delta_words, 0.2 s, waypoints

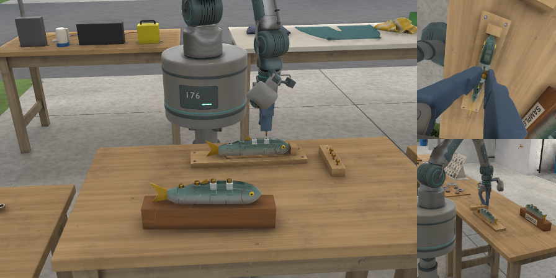R 163 515 1141, -3 100 -4, 5 -4 -100, 10. Base. Camera 631, -1 44 90, 100 2 0

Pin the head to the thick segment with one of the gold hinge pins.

R left 1 down 6 near 1 tipnear 1 close 3 B500500500
